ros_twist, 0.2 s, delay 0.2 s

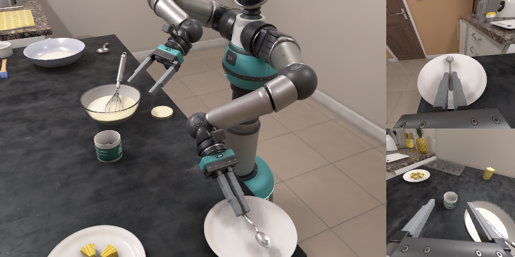R 485 183 1023, 82 33 -47, 38 -93 1, 80. L 406 594 892, 0 91 -42, 100 0 0, 9. Camera 737 1019 1467, -37 -74 -56, -90 44 1

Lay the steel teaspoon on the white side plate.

right_twist: {linear: {x: 0.000, y: 0.000, z: 0.000}, angular: {x: 0.00, y: 0.00, z: 0.00}}
right_gripper: {position: 0.080}
left_twist: {linear: {x: 0.000, y: 0.001, z: -0.022}, angular: {x: 0.00, y: 0.00, z: 0.00}}
left_gripper: {position: 0.000}
